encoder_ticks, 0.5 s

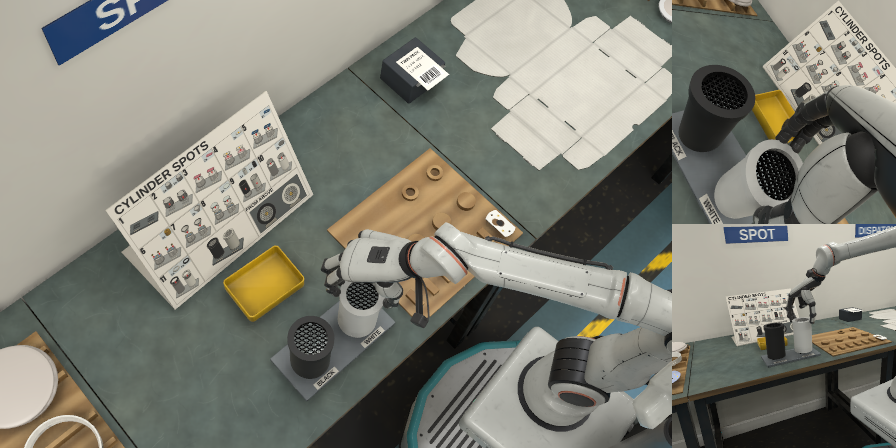R joints -22 -19 117 -15 52 -13, 488 191 168, 0 -2 -100, 93 37 -1, 83, tips 22 13 177, 34 118 178, 9 117 178, -14 60 80, -31 60 72. Torso joints 323. Base. Camera 214 678 1566, 26 -36 -89, -76 -65 4
1798,1837,3381,1878,2643,1895,83,22,13,177,34,118,178,9,117,178,-14,60,80,-31,60,72,323,0,0,2048

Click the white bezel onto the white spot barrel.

1798,1835,3389,1884,2633,1900,69,23,42,174,32,102,177,9,103,176,-15,60,80,-31,60,72,323,0,0,2048
